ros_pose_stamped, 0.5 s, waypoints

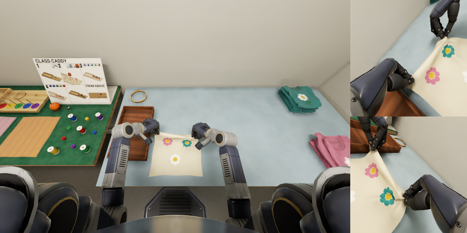R 436 -112 60, 7 15 -99, 89 43 13, 0, tips 14 42 124, 23 51 126, 4 53 125, -12 47 122, -27 49 109. L 449 106 72, 4 -15 -99, -82 56 -12, 0, tips 13 -50 124, 22 -49 125, 4 -52 128, -13 -46 122, -28 -49 109. Base. Head 0 55. Camera 104 0 731, 57 0 -82, 0 -100 0
right_pose: {position: {x: 0.4356, y: -0.1119, z: 0.0601}, orientation: {x: -0.528, y: -0.845, z: -0.082, w: 0.011}}
right_gripper: {position: 0.0000}
right_thumb: {thumb_x: 0.0138, thumb_y: 0.0416, thumb_z: 0.1243}
right_index: {index_x: 0.0228, index_y: 0.0514, index_z: 0.1260}
right_middle: {middle_x: 0.0039, middle_y: 0.0527, middle_z: 0.1254}
right_ring: {ring_x: -0.0122, ring_y: 0.0471, ring_z: 0.1220}
right_little: {little_x: -0.0271, little_y: 0.0489, little_z: 0.1094}
left_pose: {position: {x: 0.4491, y: 0.1059, z: 0.0720}, orientation: {x: 0.463, y: -0.883, z: 0.076, w: 0.018}}
left_gripper: {position: 0.0000}
left_thumb: {thumb_x: 0.0132, thumb_y: -0.0496, thumb_z: 0.1235}
left_index: {index_x: 0.0224, index_y: -0.0487, index_z: 0.1251}
left_middle: {middle_x: 0.0038, middle_y: -0.0522, middle_z: 0.1277}
left_ring: {ring_x: -0.0125, ring_y: -0.0465, ring_z: 0.1220}
left_little: {little_x: -0.0278, little_y: -0.0488, little_z: 0.1091}
base: {forward: 0.0000, left: 0.0000, turn_left: 0.000}
head: {pan: 0.001, tilt: 0.960}

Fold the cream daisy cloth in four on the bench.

right_pose: {position: {x: 0.4242, y: -0.1117, z: 0.0654}, orientation: {x: -0.527, y: -0.845, z: -0.090, w: 0.007}}
right_gripper: {position: 0.0004}
right_thumb: {thumb_x: 0.0191, thumb_y: 0.0741, thumb_z: 0.1073}
right_index: {index_x: 0.0186, index_y: 0.0315, index_z: 0.1167}
right_middle: {middle_x: 0.0043, middle_y: 0.0433, middle_z: 0.1202}
right_ring: {ring_x: -0.0121, ring_y: 0.0470, ring_z: 0.1220}
right_little: {little_x: -0.0275, little_y: 0.0492, little_z: 0.1093}
left_pose: {position: {x: 0.4341, y: 0.1065, z: 0.0792}, orientation: {x: 0.462, y: -0.882, z: 0.088, w: 0.014}}
left_thumb: {thumb_x: 0.0166, thumb_y: -0.0623, thumb_z: 0.1179}
left_index: {index_x: 0.0198, index_y: -0.0386, index_z: 0.1208}
left_middle: {middle_x: 0.0048, middle_y: -0.0434, middle_z: 0.1230}
left_ring: {ring_x: -0.0125, ring_y: -0.0464, ring_z: 0.1220}
left_little: {little_x: -0.0277, little_y: -0.0496, little_z: 0.1091}
base: {forward: 0.0000, left: 0.0001, turn_left: 0.000}
